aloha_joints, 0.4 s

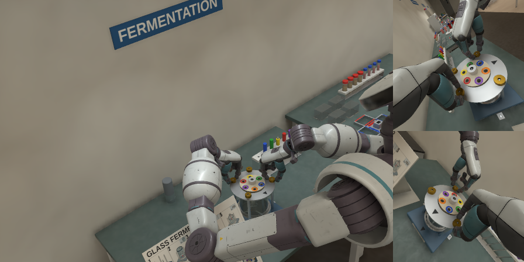R joints 47 37 -50 127 29 -85 39, 559 -40 213, 2 -1 -100, 91 41 1, 11, tips 20 36 153, 23 81 154, 9 55 82. L joints 62 35 -50 93 84 -77 -45, 677 81 213, 0 0 -100, -5 100 0, 11, tips 20 -36 152, 23 -81 155, 9 -54 84. Torso joints 543. Base. Camera -386 929 1378, 70 -46 -55, -61 -78 -12
[1.085, 0.615, -0.866, 1.620, 1.461, -1.341, -0.782, 0.09, 0.020, -0.036, 0.152, 0.023, -0.081, 0.155, 0.009, -0.054, 0.084, 0.828, 0.641, -0.875, 2.218, 0.507, -1.479, 0.679, 0.10, 0.020, 0.036, 0.153, 0.023, 0.081, 0.154, 0.009, 0.055, 0.082, 0.543, 0.000, 0.000, 0.000]

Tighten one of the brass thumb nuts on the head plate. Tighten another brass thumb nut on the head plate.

[0.930, 0.642, -0.777, 1.875, 0.901, -1.249, 0.098, 0.11, 0.021, -0.034, 0.153, 0.023, -0.082, 0.154, 0.009, -0.054, 0.084, 0.956, 0.743, -0.916, 2.060, 1.135, -1.184, -0.136, 0.11, 0.020, 0.035, 0.153, 0.023, 0.083, 0.154, 0.009, 0.055, 0.082, 0.543, 0.000, 0.000, 0.000]
